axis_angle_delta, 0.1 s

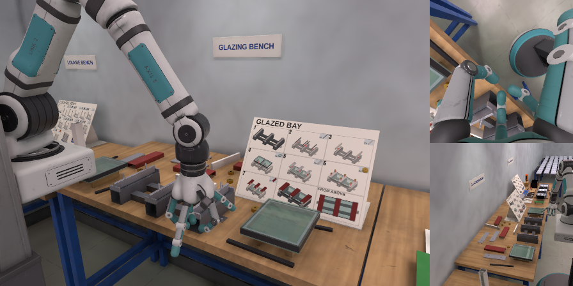R 205 -409 91, -1 1 -100, 5 100 1, 25, tips 0 -21 133, 113 -37 129, 12 16 133, -12 16 133, -113 -37 129. Base. Camera -314 -810 512, 80 52 -30, 54 -84 -2

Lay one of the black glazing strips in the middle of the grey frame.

position: -1.3 1.0 -3.3; rotation: 0.11 0.27 -0.95 10.5; gripper: 2.5; thumb: 0.0 0.0 -0.1; index: -0.1 0.0 0.0; middle: 0.0 -0.1 0.0; ring: 0.0 -0.1 0.0; little: 0.1 0.0 0.0
